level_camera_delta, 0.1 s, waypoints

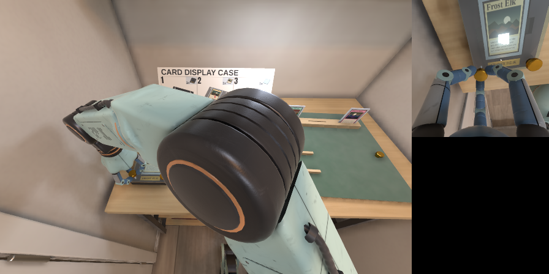R -250 512 247, 0 100 0, 76 0 -65, 20, tips 0 -17 146, 16 9 146, -16 8 146. Base. Camera 571, 0 79 62, 100 0 0

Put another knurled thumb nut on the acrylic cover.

R499502500500501500485t500508496i489494495m510495495 B500500500
